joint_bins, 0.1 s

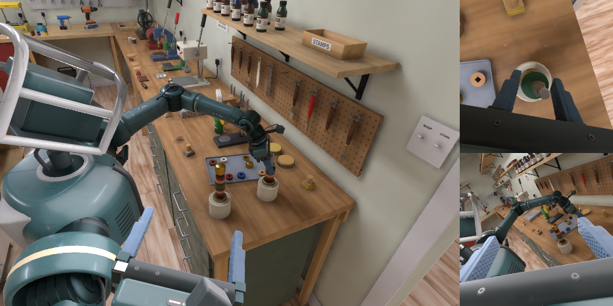R joints 26 65 45 117 -38 82 6, 259 -299 488, 34 94 -7, 90 -35 -26, 110. L joints 101 39 -103 83 -91 60 24, 619 183 147, 42 -17 -89, -39 -92 0, 43. Torso joints 416. Base. Camera 235 -525 778, 24 77 -59, 96 -27 3

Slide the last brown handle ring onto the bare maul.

128 128 128 128 128 128 128 255 131 135 128 139 127 130 132 99 128 128 128 128
